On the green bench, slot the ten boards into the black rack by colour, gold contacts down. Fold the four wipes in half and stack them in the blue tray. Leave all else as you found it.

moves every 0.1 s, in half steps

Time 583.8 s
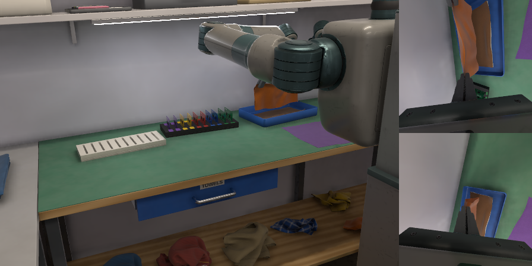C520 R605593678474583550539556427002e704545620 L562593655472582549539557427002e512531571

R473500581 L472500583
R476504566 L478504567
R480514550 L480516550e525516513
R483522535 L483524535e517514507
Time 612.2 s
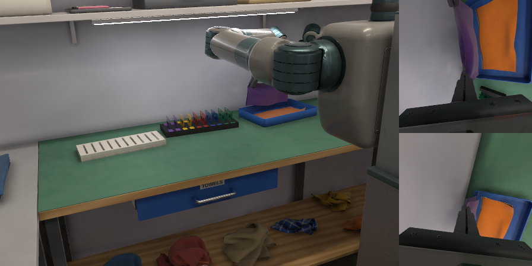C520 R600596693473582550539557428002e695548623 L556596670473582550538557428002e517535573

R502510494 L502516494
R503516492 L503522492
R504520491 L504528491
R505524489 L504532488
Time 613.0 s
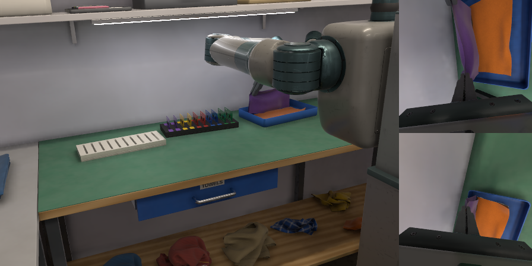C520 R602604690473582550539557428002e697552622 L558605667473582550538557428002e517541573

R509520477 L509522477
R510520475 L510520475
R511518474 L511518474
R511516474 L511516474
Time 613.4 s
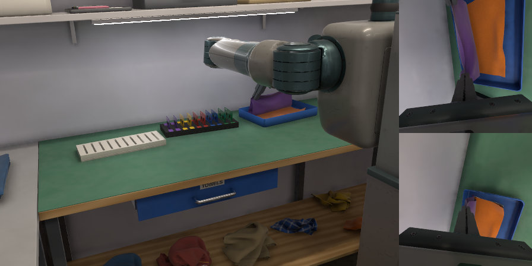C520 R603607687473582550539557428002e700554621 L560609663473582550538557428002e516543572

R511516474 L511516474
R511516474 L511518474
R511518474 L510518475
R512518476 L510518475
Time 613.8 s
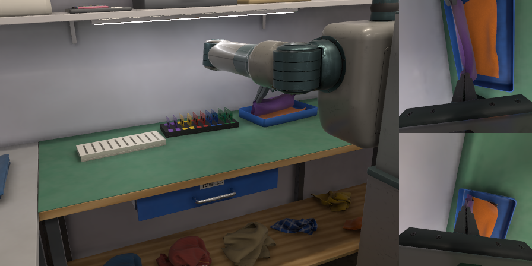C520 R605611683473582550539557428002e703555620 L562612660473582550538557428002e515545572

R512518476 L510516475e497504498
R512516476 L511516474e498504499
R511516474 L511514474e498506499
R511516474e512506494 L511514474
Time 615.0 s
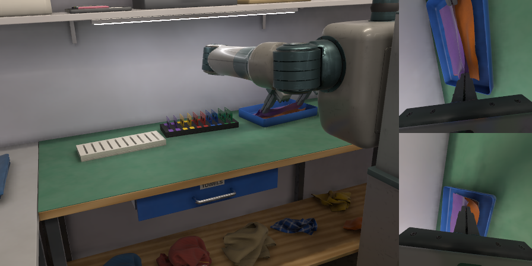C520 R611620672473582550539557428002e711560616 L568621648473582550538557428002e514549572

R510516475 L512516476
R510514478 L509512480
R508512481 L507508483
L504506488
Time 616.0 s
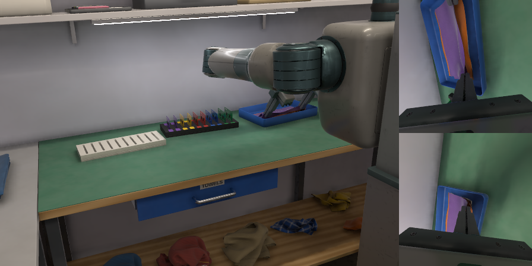C520 R613623668473582550539557428002e714561614 L569624645473582550538557428002e514551571

R499498497500500500514 L499498497500500500514
hold
hold
hold
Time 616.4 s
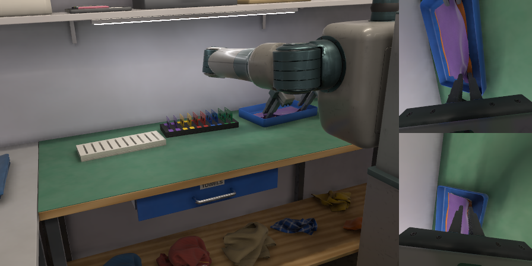C520 R613623668473582550539557428016e714561614 L569624645473582550538557428016e515551571

hold
hold
L501494496
R499496494 L502490494
R501490491 L501484491
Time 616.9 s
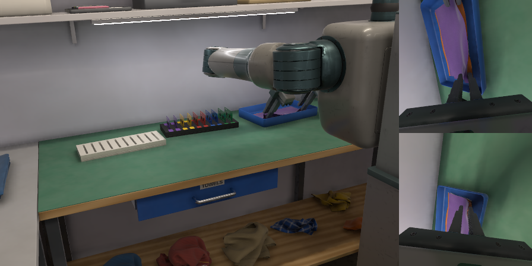C520 R613623668473582550539557428016e714562614 L570623645473582550538557427016e515551571

R504484488 L504480488
R506474485 L506474485
R508468481 L509470480
R512462476 L512462476
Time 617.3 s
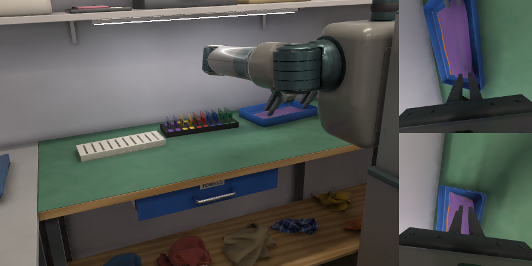C520 R614619666473582550539557428016e715560614 L571619642473582550538557428016e514549572

R514458473 L511458474
R513454470 L513454470
R513452470 L513454470
R513452470 L513452470
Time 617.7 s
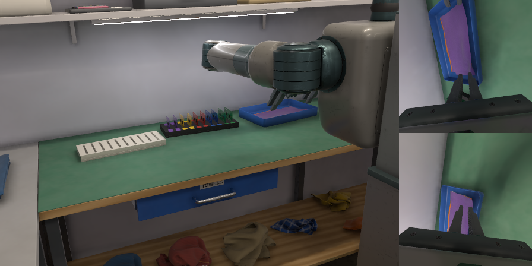C520 R617612662473582550539557428016e718557613 L573612638473582550538557428016e514546572

R513454470 L513454470
R512458472 L513458470
R510462475 L513462475
R509468480e509482497 L509468480
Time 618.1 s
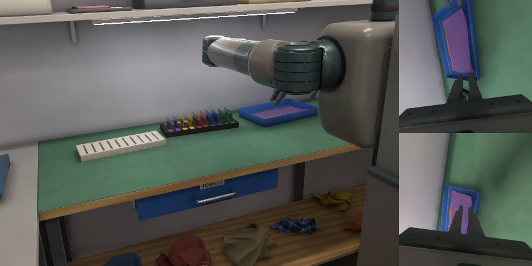C520 R619606658473582550539557428016e721554612 L575606634473582550538557428016e514542572

R507474483e506480499 L507474483
R505482486e503486499 L504482488
R501486491 L502488490
hold
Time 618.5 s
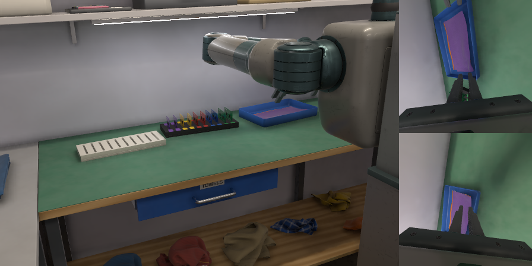C520 R620603656473582550539557428016e722552611 L576603632473582550538557428016e514540572

hold
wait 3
R502496494 L501496496
R502496490 L501496491
R507494483 L507494483
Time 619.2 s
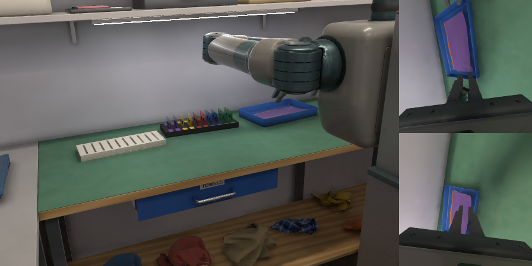C520 R620603656473582550539557428016e722551611 L577603632473582550538557428016e515540572

R510494475500500500515 L510494475500500500514
R514492466498500499500 L514492466
R520490458497500498527 L517490458497500498524e506492502
R523488450492500494500 L523488450492500494500
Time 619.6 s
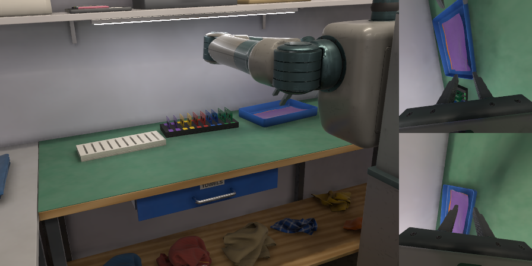C520 R622602651473583550539556427051e724551610 L579602627473582550539557427052e515539572

R524486444484500491521 L524486444484500491520
R525486439478500487500 L528486439479500488500
R526484438473500486520 L526486438473500486521
R527484436470500484500 L527486436470500484500
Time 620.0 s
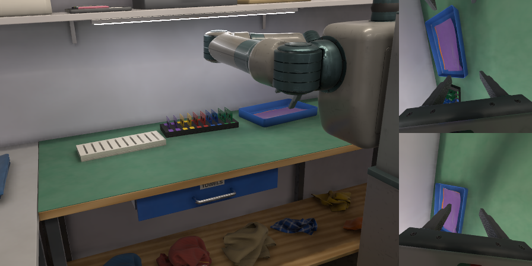C520 R627600642478589541542546422092e725548609 L583600618478588541542547422093e515538572

R527484436468500483521 L527486436468500483520
R527486436468500483500e486486510 L529486437468500483500e497488498
R526486438470500484514e489476509 L528488439470500484515e497472498
R526486442476500486500 L526488442475500487500e497472498
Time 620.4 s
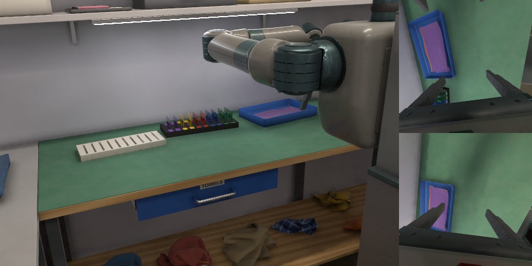C520 R631598632487596525545528416128e724545610 L588598609487596525545529415128e515537572

R525486447481500489500 L523488446480500491500
R521490456486500493500 L520490453487500494500
R516492463 L516490463491500496500
R511494474495500497500 L511494474
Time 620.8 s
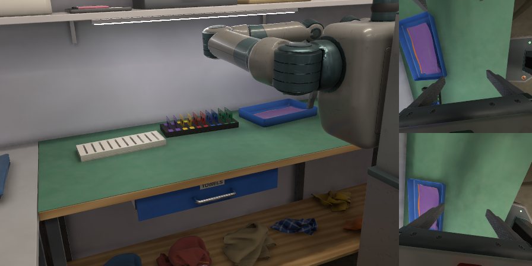C520 R635597625491598516547518413128e725542610 L591597601491598516546519413128e515535572

R506494480 L505494482
hold
L500498493
hold
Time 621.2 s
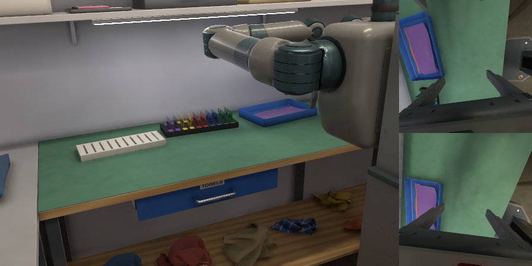C520 R636596623492599515547517413128e725542610 L592596599491598515546517413128e515534572

hold
hold
hold
hold
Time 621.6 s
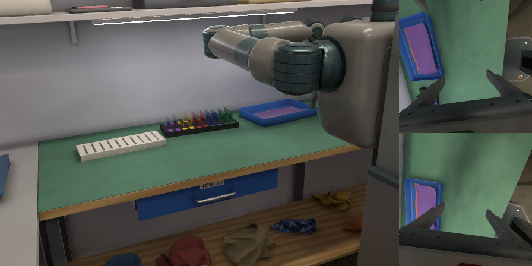C520 R636596623492599515547517413128e725542610 L592596599491598515546517413128e515535572

hold
hold
hold
hold
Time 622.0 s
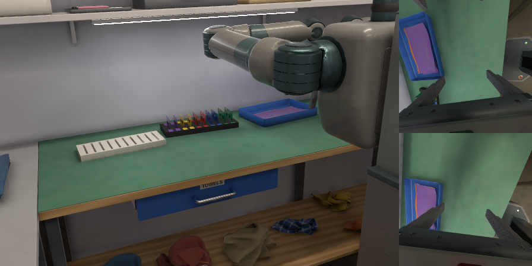C520 R636596623492599515547517413128e725542610 L592596599491598515546517413128e515535572

done
